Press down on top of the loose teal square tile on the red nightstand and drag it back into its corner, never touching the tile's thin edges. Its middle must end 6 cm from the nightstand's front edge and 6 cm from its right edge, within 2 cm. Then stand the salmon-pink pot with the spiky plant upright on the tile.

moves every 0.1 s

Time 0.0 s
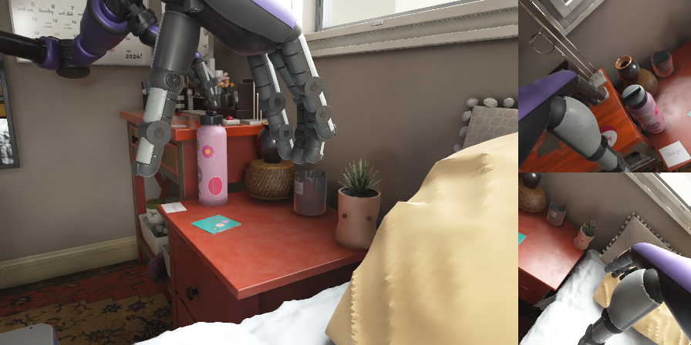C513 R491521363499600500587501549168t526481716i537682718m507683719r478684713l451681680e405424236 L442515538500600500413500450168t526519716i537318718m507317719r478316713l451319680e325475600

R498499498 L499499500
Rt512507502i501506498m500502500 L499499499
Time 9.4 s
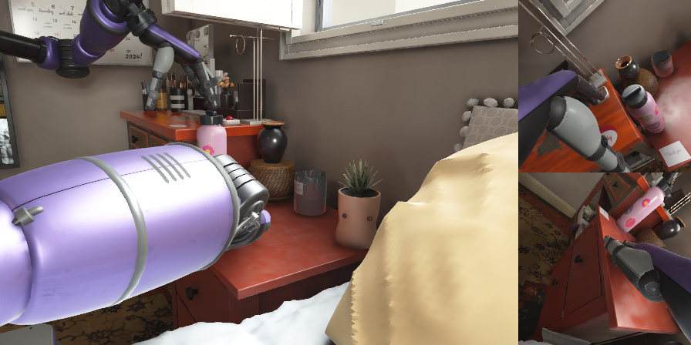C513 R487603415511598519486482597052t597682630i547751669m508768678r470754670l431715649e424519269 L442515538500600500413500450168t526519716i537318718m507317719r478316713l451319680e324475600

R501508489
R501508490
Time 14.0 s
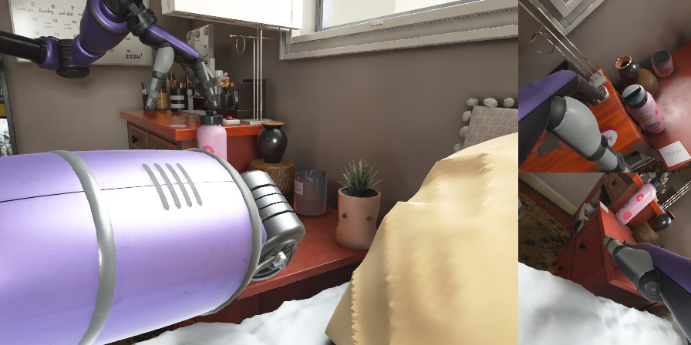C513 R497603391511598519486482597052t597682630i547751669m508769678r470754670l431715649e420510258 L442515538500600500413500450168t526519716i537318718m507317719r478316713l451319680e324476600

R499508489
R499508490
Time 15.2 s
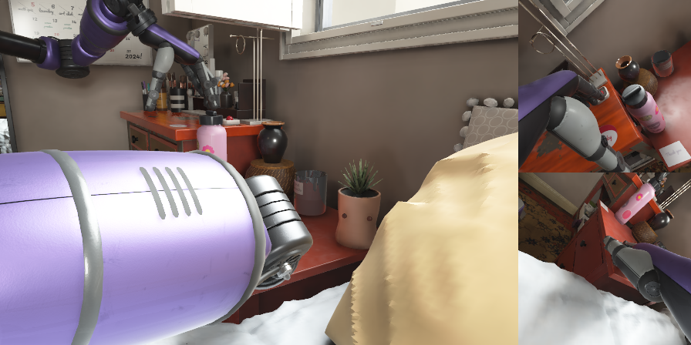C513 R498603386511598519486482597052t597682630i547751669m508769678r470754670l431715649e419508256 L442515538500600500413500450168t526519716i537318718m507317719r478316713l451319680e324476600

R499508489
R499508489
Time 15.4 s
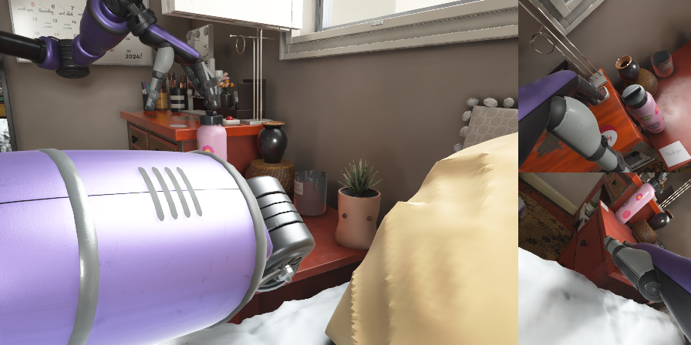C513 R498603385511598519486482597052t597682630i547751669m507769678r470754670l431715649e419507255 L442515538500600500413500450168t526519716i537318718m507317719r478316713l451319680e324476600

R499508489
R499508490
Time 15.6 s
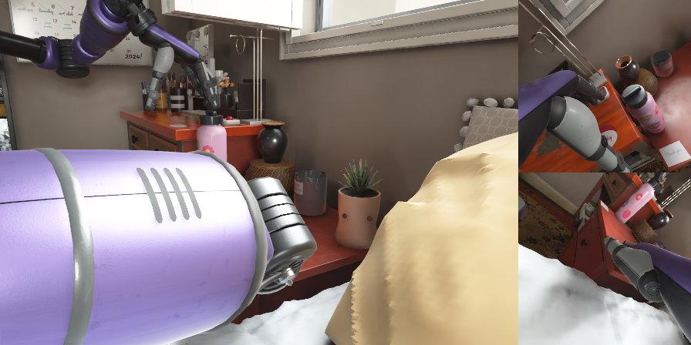C513 R499603384511598519486482597052t597682630i547751669m507769678r470754670l431715649e418507255 L442515538500600500413500450168t526519716i537318718m507317719r478316713l451319680e324476600

R499508492i500496504
R498508494
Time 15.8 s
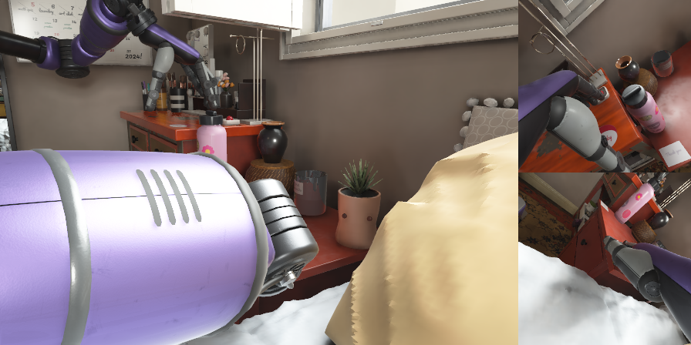C513 R499603383511598519486482597052t597682630i547751670m507768679r470754670l431715649e418507255 L442515538500600500413500450168t526519716i537318718m507317719r478316713l451319680e324476600

hold
hold
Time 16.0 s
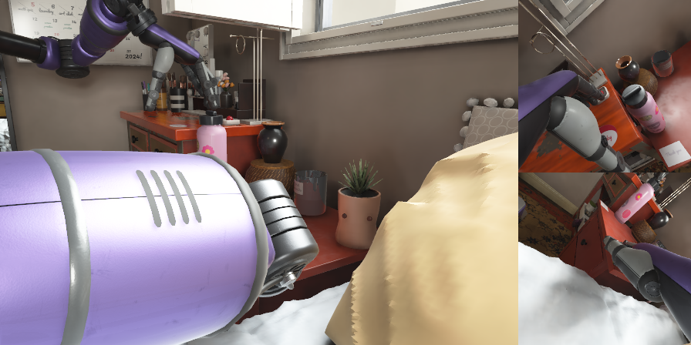C513 R499603383511598519486482597052t597682630i547751669m507768678r470754670l431715649e418507255 L442515538500600500413500450168t526519716i537318718m507317719r478316713l451319680e324476600

R498499496
R499490496
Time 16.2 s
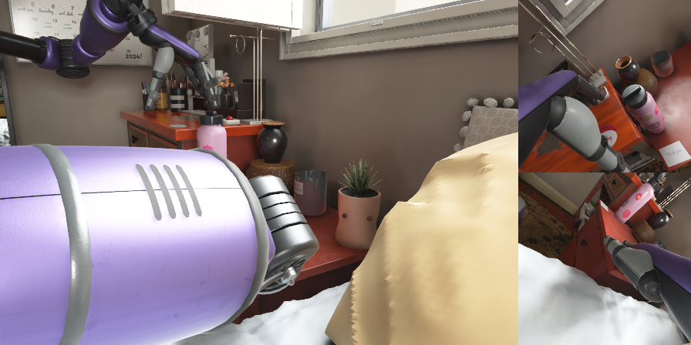C513 R499602383511598518486483598050t597682630i547749671m508766681r470754670l431715649e418506254 L442515538500600500413500450168t526519716i537318718m507317719r478316713l451319680e324476600

R503480494m501489510
R506475492i500501499
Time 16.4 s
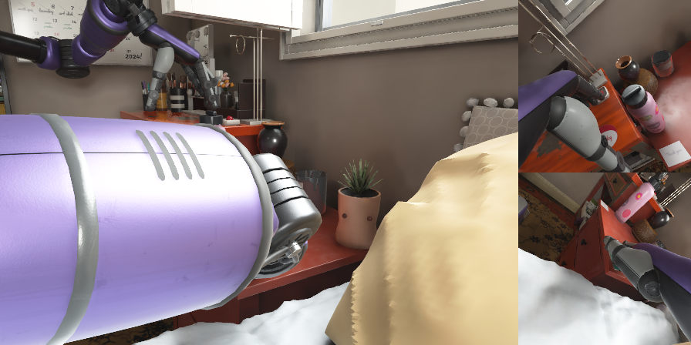C513 R500598381511598515486487598045t597682630i547747673m508758689r470754670l431715649e419503254 L442515538500600500413500450168t526519716i537318718m507317719r478316713l451319680e325476600

R510481489i500503497m500495504
R512492488m500507493
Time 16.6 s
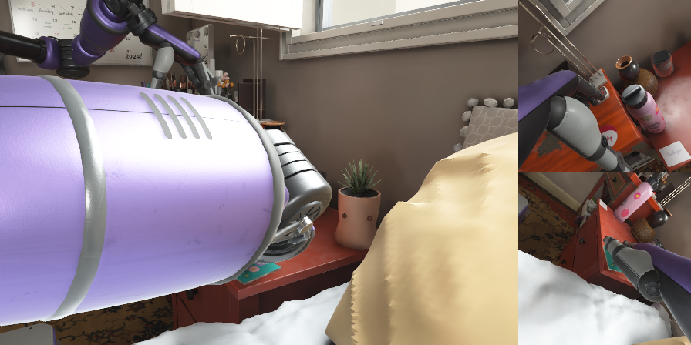C513 R502594379511599513486489598045t597682630i547750671m508756690r470754670l431715649e421500253 L442514538500600500413500450168t526519716i537318718m507317719r478316713l451319680e325475600

R507500491i500502498m499510491
R503501497m499510490
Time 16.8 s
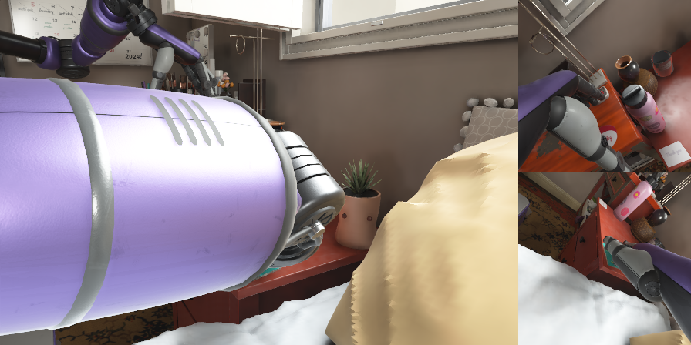C513 R504595377510599513486488598050t597682630i547751670m508765682r470754670l431715649e421500253 L442515538500600500413500450168t526519716i537318718m507317719r478316713l451319680e324476600

Rm500505495
hold
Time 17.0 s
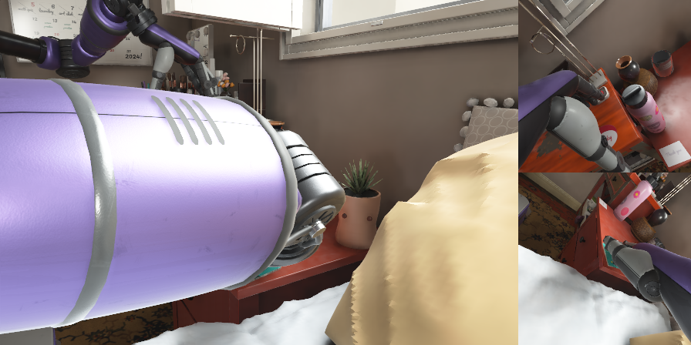C513 R504595378511599513486489598051t597682630i547751670m508768679r470754670l431715649e421501254 L442514538500600500413500450168t526519716i537318718m507317719r478316713l451319680e325475600

R499499499m500501499
R499497499 L499500499
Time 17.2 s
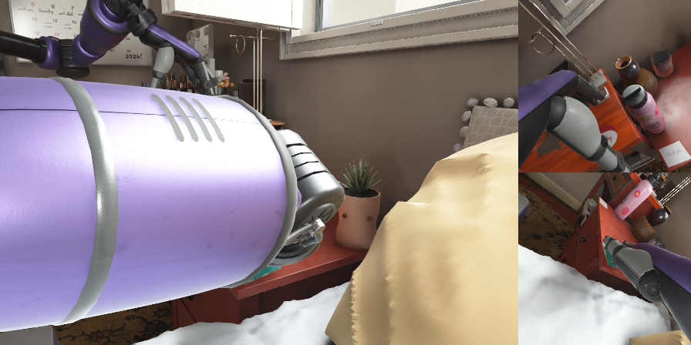C513 R504594378511599512486489598052t597682630i547751670m508768679r470754670l431715649e421501254 L442515538500600500413500450168t526519716i537318718m507317719r478316713l451319680e324475600

R499494499e502511511 Le500501497
R499490499e500512513 L499500500e499499497
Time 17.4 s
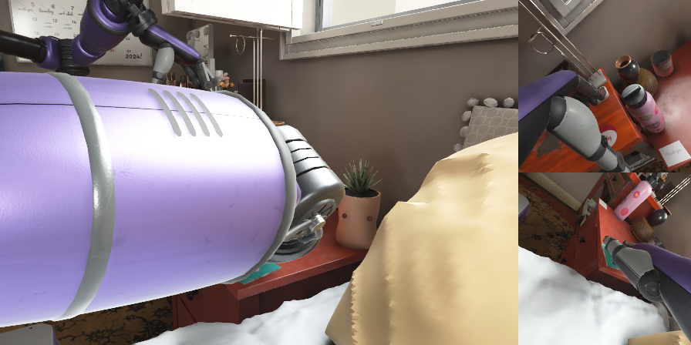C513 R504593378511599513486489598052t597682630i547751670m508768679r470754670l431715649e421500254 L442515538500600500413500450168t526519716i537318718m507317719r478316713l451319680e324475599

R500487499e500510513 L499499500e498497497
R499486499e501507514 Le498497497
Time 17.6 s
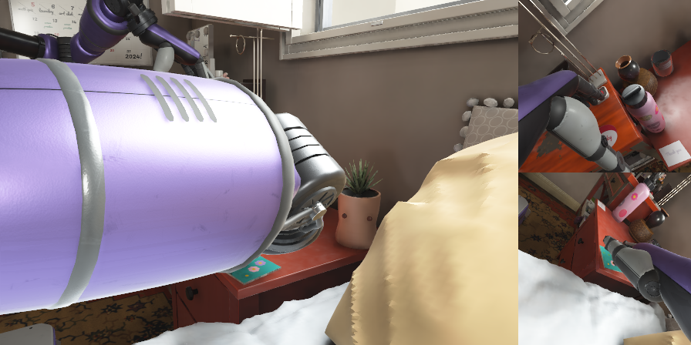C513 R504590377511599513486489598052t597682630i547751670m508768679r470754670l431715649e420500254 L442515538500600500413500450168t526519716i537318718m507317719r478316713l451319680e324474599

R499484500e501504514 L499501499e497495497
R499481499e501501514 Le496493496
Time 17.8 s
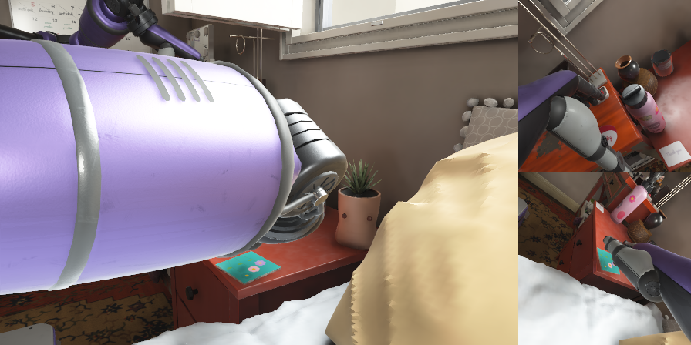C513 R504586378511599513486489598052t597682630i547751670m508768679r470754670l431715649e419499255 L442515538499600500413500450168t526519716i537318718m507317719r478316713l451319680e322472599

R499480498e501500514 Le496492496
R499480499e501499514 Le496492496
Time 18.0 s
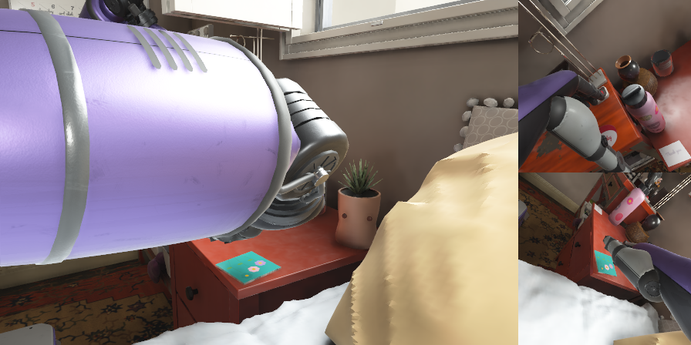C513 R504582378511599513486489598052t597682630i547751670m508768679r470754670l431715649e418497255 L442515538500600500413500450168t526519716i537318718m507317719r478316713l451319680e321469599

R499480499e502498515 Le496493496
R499479499e502497515 Le496492496
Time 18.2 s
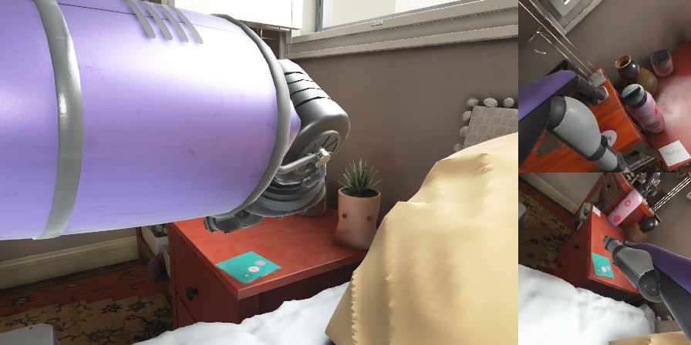C513 R504577377511599513486489598052t597682630i547751670m508768679r470754670l431715649e417495256 L442515538499600500413499450168t526519716i537318718m507317719r478316713l451319680e320467598

R499479499e503496515 L498498500e496492496
R499481500e503497515 Le497492496
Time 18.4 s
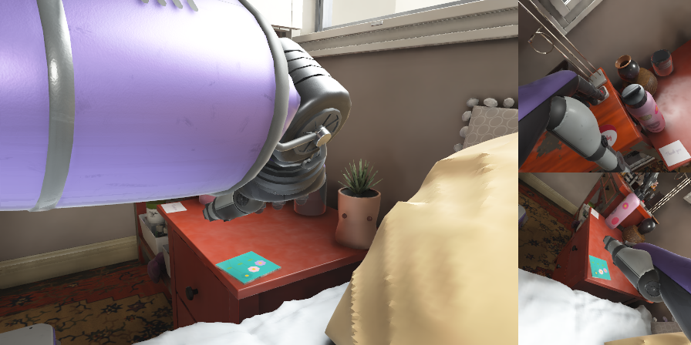C513 R504573378511599513486489598052t597682630i547751670m508768679r470754670l431715649e416492257 L442515538499600500413500450168t526519716i537318718m507317719r478316713l451319680e319464598

R499482499e503497515 Le497492496
R498484499e503499515 L499499499e498494495
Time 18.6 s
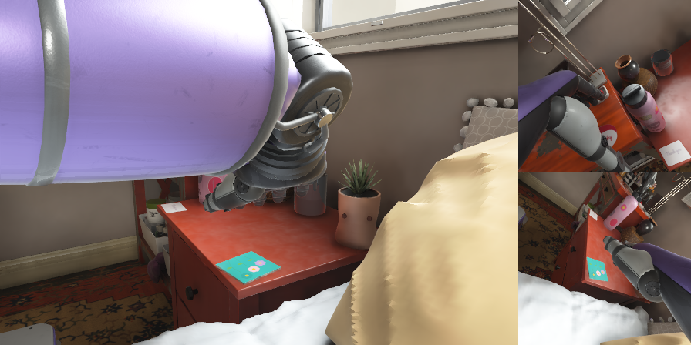C513 R504569378511599513486489598052t597682630i547751670m508768679r470754670l431715649e415490257 L442515538499600500413499450168t526519716i537318718m507317719r478316713l451319680e318462598

R498487499e503502515 L499498499e499495496
R499491499e504505515 Le500497496
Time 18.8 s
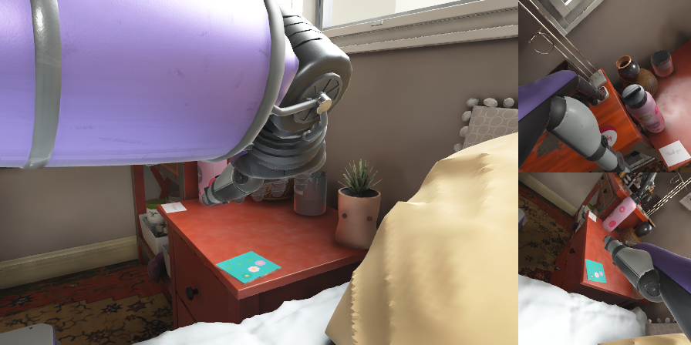C513 R504567378511599513486489598052t597682630i547751670m508768679r470754670l431715649e414488258 L442515538500600500413500450168t526519716i537318718m507317719r478316713l451319680e317460597

R500494498e504507515 L499499500
R499496499e505510515
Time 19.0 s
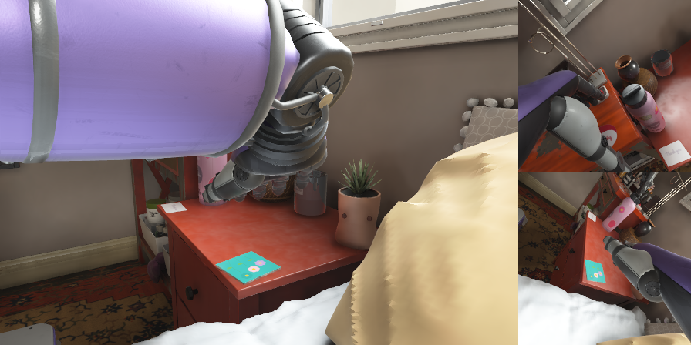C513 R504566377511599513486489598052t597682630i547751670m508768679r470754670l431715649e414488259 L442515538500600500413500450168t526519716i537318718m507317719r478316713l451319680e316459597

Re506510514
hold
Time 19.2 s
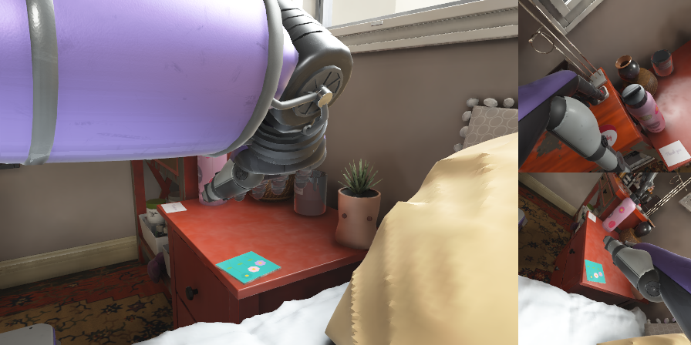C513 R504566378511599513486489598052t597682630i547751670m508768679r470754670l431715649e413489259 L442515538500600500413500450168t526519716i537318718m507317719r478316713l451319680e316459597

hold
hold
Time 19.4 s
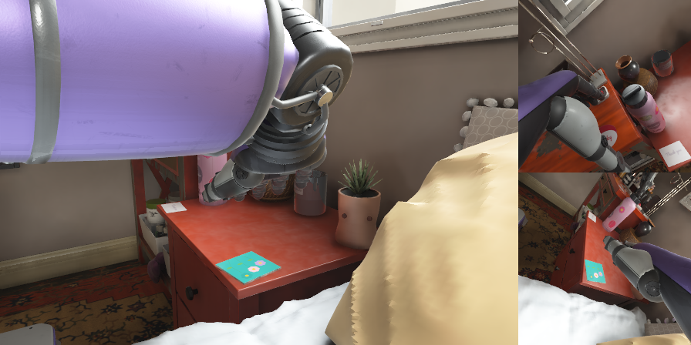C513 R504566378511599512486489598052t597682630i547751670m508768679r470754670l431715649e414489259 L442515538500600500413500450168t526519716i537318718m507317719r478316713l451319680e316459597

Rt501500501i500499501
Rt520485509i498490511m500495505r500499501
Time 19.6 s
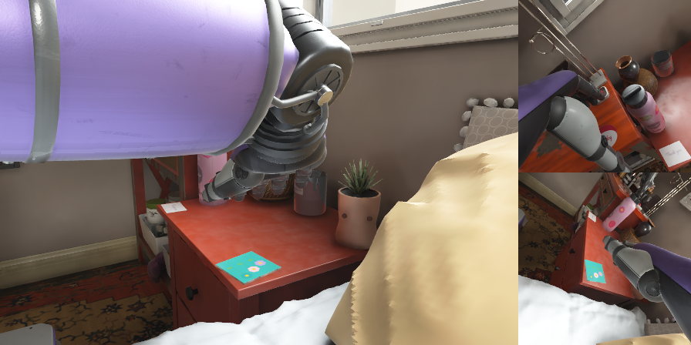C513 R504566378511599512486489598052t599681630i547750670m508768679r470754670l431715649e414489259 L442515538500600500413500450168t526519716i537318718m507317719r478316713l451319680e316459597

Rt539441538i494470529m500476521r502488512l501498504
Rt521390568i492455536m499451532r504475522l506490512
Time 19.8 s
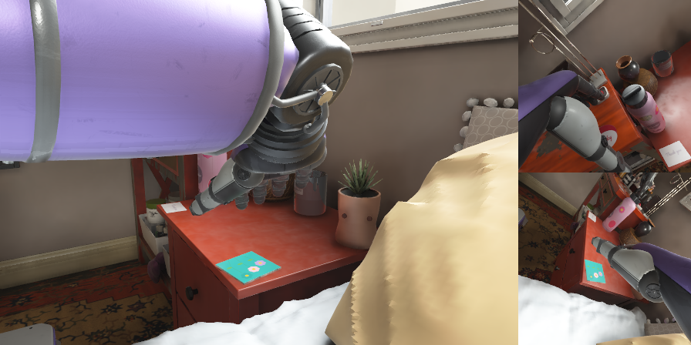C513 R504566378511599512486489598069t629647653i543732690m508752693r471746678l431714651e414489259 L442515538500600500413500450168t526519716i537318718m507317719r478316713l451319680e316459597

Rt459353578i492444535m499432531r507448535l513480522
Rt402364551m499452518r506448529l516476522
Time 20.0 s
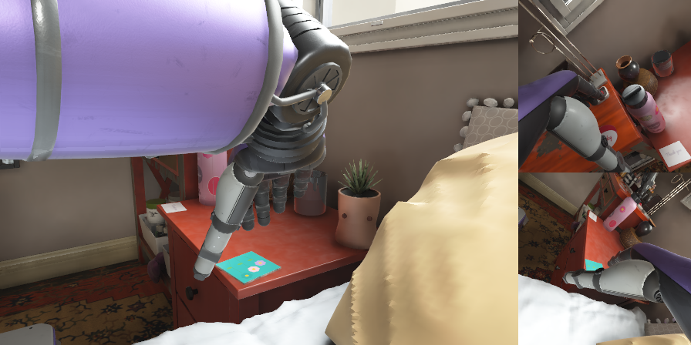C513 R504566377511599512486490598126t604547712i538695713m507705715r475713702l440701665e414488259 L442515538500600500413500450168t526519716i537318718m507317719r478316713l451319680e316459597

Rt414412518m500472508r504470515l514476519
Rt450459498i500494502m500485502r502482506l507486510
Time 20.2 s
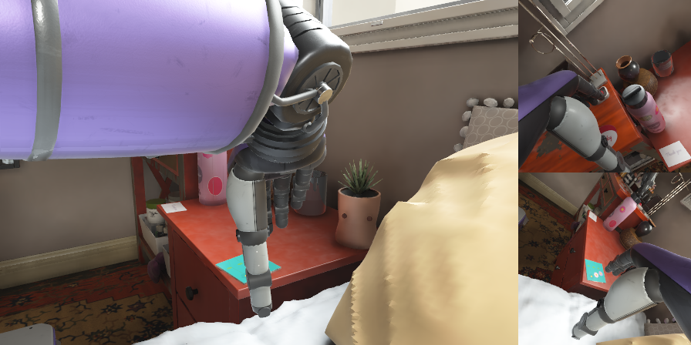C513 R504566378511599512486490598168t540492719i537684718m507691719r478693710l449684677e414488259 L442515538500600500413500450168t526519716i537318718m507317719r478316713l451319680e316459597

Rt481483496l503493505
Rt490493498m500495500
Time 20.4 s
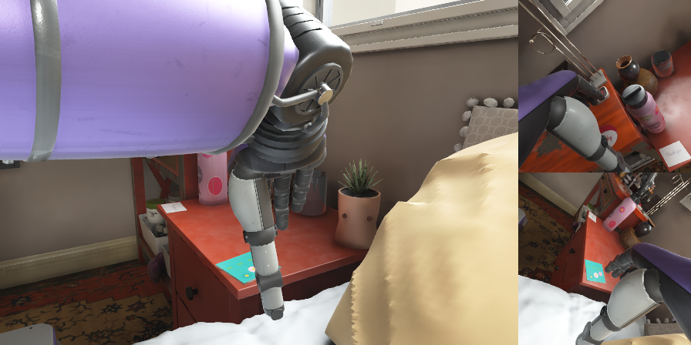C513 R504566378511599512486489598168t530483717i537682718m507683719r478685713l450681680e414489259 L442515538500600500413500450168t526519716i537318718m507317719r478316713l451319680e316459597

Rt494505500i500491501m500495500r500493500l502496502
R500497500501502501500t498515501i500483501m500487500r500487500l501491505
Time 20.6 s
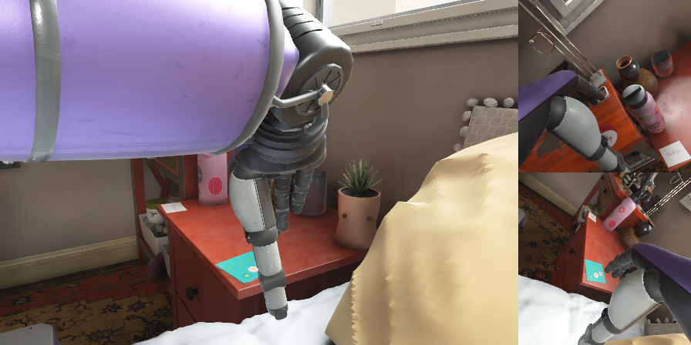C513 R504566378511599512486489598165t527487717i537676719m507681719r478681713l451678681e414489259 L442515538500600500413500450168t526519716i537318718m507317719r478316713l451319680e316459597

R502495502503505501500t499513501i500484501r500488500
R504492505505508502500t500512500i500487500m500488500r500487500
